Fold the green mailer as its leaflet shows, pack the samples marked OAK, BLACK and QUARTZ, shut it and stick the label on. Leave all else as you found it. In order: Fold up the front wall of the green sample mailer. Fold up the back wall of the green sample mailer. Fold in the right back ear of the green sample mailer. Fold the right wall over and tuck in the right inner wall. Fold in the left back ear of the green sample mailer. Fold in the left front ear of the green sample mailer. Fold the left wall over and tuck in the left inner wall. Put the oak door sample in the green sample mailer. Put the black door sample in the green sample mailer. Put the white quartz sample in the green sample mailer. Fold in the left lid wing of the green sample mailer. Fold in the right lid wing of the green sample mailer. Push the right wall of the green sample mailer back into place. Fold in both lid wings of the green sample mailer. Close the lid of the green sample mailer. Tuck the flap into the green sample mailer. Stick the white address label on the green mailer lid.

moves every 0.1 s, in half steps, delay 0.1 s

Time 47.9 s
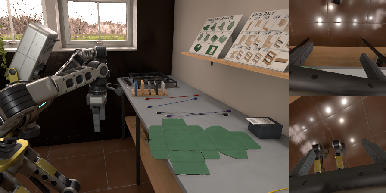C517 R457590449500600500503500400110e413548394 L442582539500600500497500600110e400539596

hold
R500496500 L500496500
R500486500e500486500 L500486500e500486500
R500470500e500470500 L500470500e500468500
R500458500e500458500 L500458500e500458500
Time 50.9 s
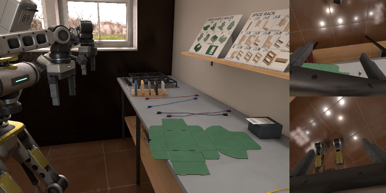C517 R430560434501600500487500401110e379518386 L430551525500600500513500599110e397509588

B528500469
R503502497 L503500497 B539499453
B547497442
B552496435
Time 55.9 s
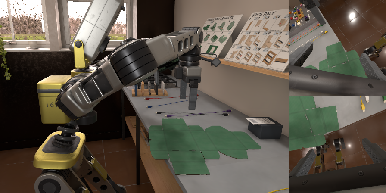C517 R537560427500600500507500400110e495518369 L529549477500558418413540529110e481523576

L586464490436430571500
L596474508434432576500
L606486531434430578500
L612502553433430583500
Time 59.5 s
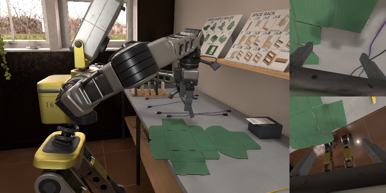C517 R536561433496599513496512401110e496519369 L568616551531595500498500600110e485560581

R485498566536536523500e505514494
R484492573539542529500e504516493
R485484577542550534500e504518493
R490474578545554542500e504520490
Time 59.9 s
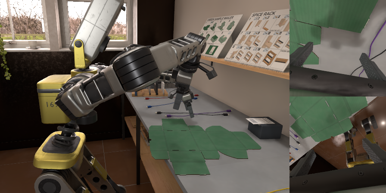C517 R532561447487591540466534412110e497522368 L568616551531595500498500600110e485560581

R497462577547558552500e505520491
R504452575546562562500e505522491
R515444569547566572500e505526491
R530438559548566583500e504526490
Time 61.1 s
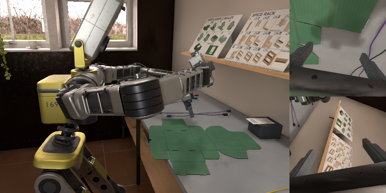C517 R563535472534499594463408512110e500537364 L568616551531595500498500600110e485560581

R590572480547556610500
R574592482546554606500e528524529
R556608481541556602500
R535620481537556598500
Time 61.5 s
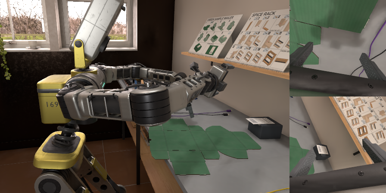C517 R583550467567513573543413475110e505542368 L568616551531595501498500600110e485560581

R511626483533556594500
R492626482528556590500
R475622480521556583500
R464614477512554575500
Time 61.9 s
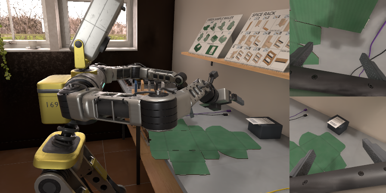C517 R587577463571549550568469433110e510548374 L568616551531595500498500600110e485560581

R461600471506552566500
R461586463502548557500
R463574457496544545500e507520510
R470562453493540537500e505528510
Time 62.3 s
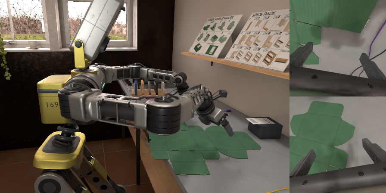C517 R579599457554579529543504410110e513553379 L568616551531595500498500600110e485560581

R476550455491534530500e502524504
R479542455489530523500e502516504
R483534459489526520500e500518503
R488524466491520516500e500514503
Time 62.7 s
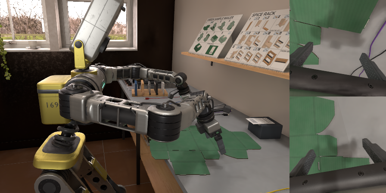C517 R573612447539591511515505401110e513558380 L568616551531595501498500600110e485560581

R491520472493514510500e499512499
R492510482495510506500e499508499
R495506490
R500502497499502501500
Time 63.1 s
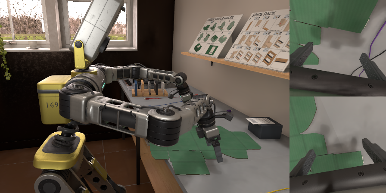C517 R570616441532595501503500400110e513561380 L568616551531595500498500600110e485560581

hold
hold
hold
R499502499500500500472 L499502499500500500472
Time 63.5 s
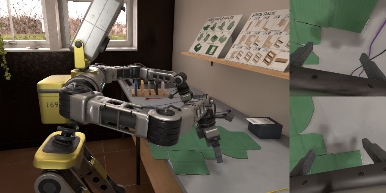C517 R570616441531595500502500400110e513561380 L568616551531595500498500600110e485560581

R499504499500500500460 L497504497500500500460
R497506497500500500460 L497506497500498500460
R497506497500500500460 L499506499500498500460
R498506496500500500471 L498506496501500501471
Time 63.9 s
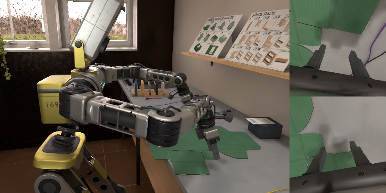C517 R570617440531595500502500400041e513561380 L567617550531595501497500600041e485560581

R500506497500498500470 L498506496501500501470
R499506499 L497508497500500500500
R496512499 L497514497
R496532499 L496532499
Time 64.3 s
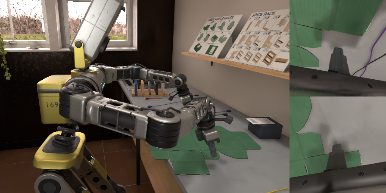C517 R570618440531595501503500400000e513562379 L567618549531595501497500600000e485560581

R496550499 L496548499
R494548500 L494548500
R493538502 L489538500
R496524504501496499500 L477524501500496500500
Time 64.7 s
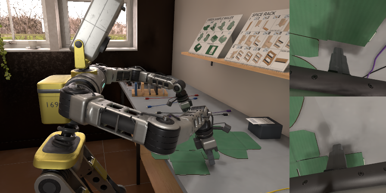C517 R569627439531595501503500400000e512566379 L566628549531595501497500600000e485564581

R500512506500490500500 L466512501500490500500
R505508510501486501500 L452508501499486501500
R507508513501486501500 L448508503500486503500
R509508514500484500500 L446508504500484503500
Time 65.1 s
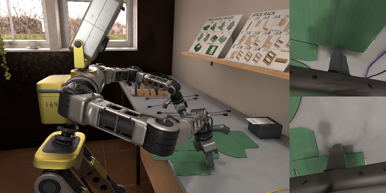C517 R568629440531595503510500400000e512567379 L558629549532595503490500599000e481565584

R510508515501484499500 L445508503500484503500
R512508517501484499500 L446508504500484503500
R512508517501484499500 L449508504500486503500
L465508502
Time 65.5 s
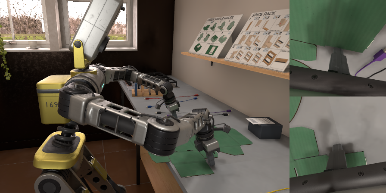C517 R570629442530595506521500402000e512567380 L547629550532595507478500598000e474564588

L484508502500496506500
hold
hold
R490474499510504501500e492484479 L506470497496500504500
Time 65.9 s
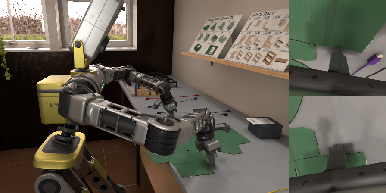C517 R570629443530595507524500403000e512567381 L545629550531595508476500597000e471564589

R473444497521508501510 L513434495490498507510
R447442495537508502508 L508424497479486508507
R425464501551508504509 L497442497469476512508
R411482504561510505500 L494462500458466515500
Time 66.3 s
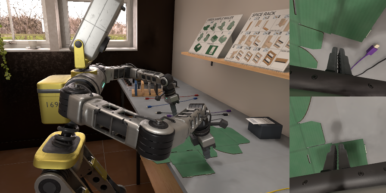C517 R562620442530592525519520404007e508565371 L546617549526597499469510594004e472561590

R404488506567510505505 L493474499450458519506
R400488504569508505500e390512416 L493478499448456520500
R403488504567508505506e392498428 L496478499450458519506
R418488503558508505500 L496482499457464517500
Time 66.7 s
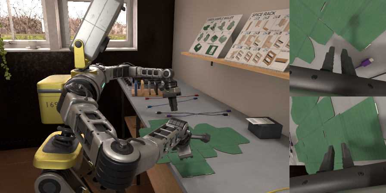C517 R541617443530571564511564424023e487569351 L544611549517594470440534572022e468561591

R434490501548506504500 L496486499465472514500
R442490500541506503506 L499484499469474512505e486494506
R450492500534506502500 L499488501475478509500
R465494500526504502500 L499490501480484506500
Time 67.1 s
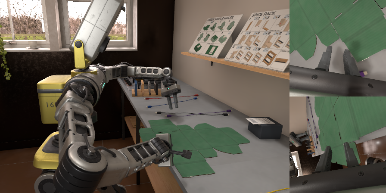C517 R526614444532546583506586450029e470567343 L544607549517585449422543546027e464561593

R473496499520502502500 L500494500483488506500
R473496499518502501500 L500494500486488506500
R472496501518502501500 L500494500487488505500
R473496499518502501500 L499492499487490505500
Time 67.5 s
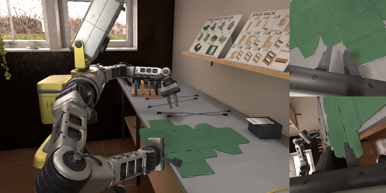C517 R520613443534533588504593464029e462569341 L544605549519579441416544532027e462561593

R475496501520502502500e458530501 L500492500486490506500
R472496501521502501505e448542506 L499492501483486506506
R467502500524504501500e435550510 L499490501479482508500
R463504498526504502500e428552515 L499486501473478511500
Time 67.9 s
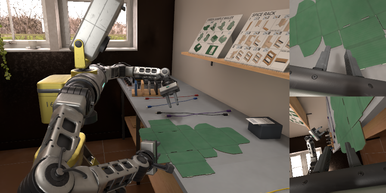C517 R514612443535519592502598479034e453575341 L543604549521572434412543519033e460561594

R463506498526504502500e424552522 L501484501473478511500
R467520500523504502500e429558532 L500484503466472512506
R475542506518502501500e439570544 L500476503457464517500
R485562516513502501500e451578555 L500472506450458519506
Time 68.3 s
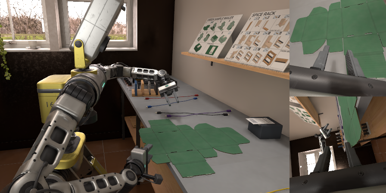C517 R506616443538503593501600496034e437587346 L543600550530557424407535490039e456561595

R494574521e464576562 L504470507448458520500
R499562518e479556552 L503478508461466515500
R500532508e492526526 L502490504480484506500
Re499506504 L500498500
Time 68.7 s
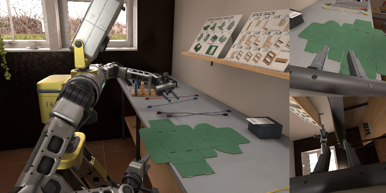C517 R505629447538499592500600501034e428602358 L544594551546536419411515457045e449560597

hold
hold
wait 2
L499500499
hold
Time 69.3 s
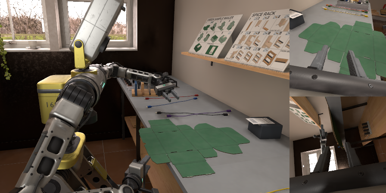C517 R505629447538500592500600500034e428603359 L544594551546536418411515457045e448561597

hold
hold
R511500527500500500497e509520517 L500506500485496519500
R523500552500498500496e524538530 L503512500469492539500
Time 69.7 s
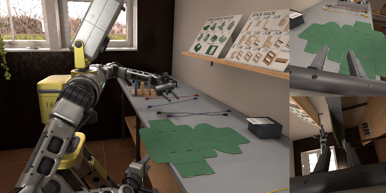C517 R505629447538500592500600500034e428603359 L544594551545535418411513456045e448560597

R526500560e535538530 L504516498463492545500
R523500554500500500494 L503514500463492545500
R518500548 L503512500465492546500
R517500538499500501492 L504514501465492546503
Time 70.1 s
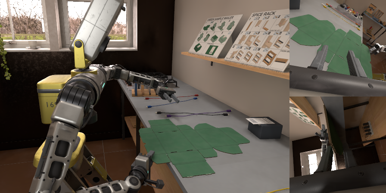C517 R511629460538499593501600501024e434611365 L544598551540526412417471453045e452564596

R511500521 L504514501463490545500
R503500506500500500484 L504514501463490545500
L504512501463492545500
R500498500 L506512500463492545500
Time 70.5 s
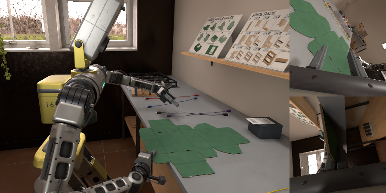C517 R512629464538500593500600500002e438613367 L545600551539515409437433462048e455572594

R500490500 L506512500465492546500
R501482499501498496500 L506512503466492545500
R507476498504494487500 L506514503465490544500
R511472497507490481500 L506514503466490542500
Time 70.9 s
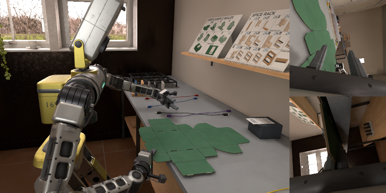C517 R512627464537499593502600501003e439613366 L547603551541504409467408481048e455581591

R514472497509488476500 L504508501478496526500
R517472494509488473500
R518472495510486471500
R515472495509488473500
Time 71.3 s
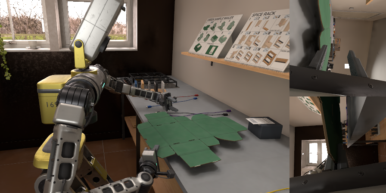C517 R516621463526488596520598507004e442615369 L547605552544498410482402493048e455586589

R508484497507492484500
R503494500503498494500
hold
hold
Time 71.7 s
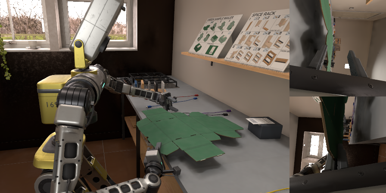C517 R518618462520482596529595512003e446617372 L547605552544499410482402493048e455585589

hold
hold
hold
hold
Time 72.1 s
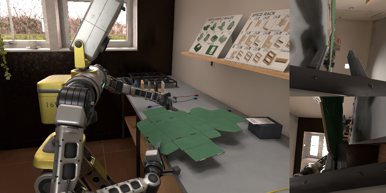C517 R517618462520482596529595512003e445617372 L547605552544499410482402493048e455585589

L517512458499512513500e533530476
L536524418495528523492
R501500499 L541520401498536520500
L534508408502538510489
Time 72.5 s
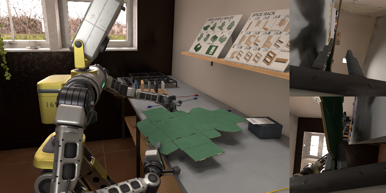C517 R517618462520482596528595512003e445617372 L552608540531500405491400497040e463590584

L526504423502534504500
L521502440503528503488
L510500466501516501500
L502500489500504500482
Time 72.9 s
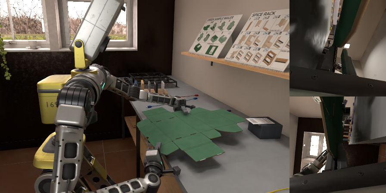C517 R518618462520482596528595512003e445617372 L558608525508503400494400497018e482591571

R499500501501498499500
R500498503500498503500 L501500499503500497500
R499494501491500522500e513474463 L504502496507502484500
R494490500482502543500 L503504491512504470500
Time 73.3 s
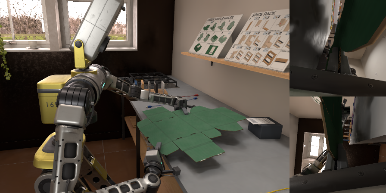C517 R518618462521483596525596511003e445617372 L558608525507504400492400495003e484591569

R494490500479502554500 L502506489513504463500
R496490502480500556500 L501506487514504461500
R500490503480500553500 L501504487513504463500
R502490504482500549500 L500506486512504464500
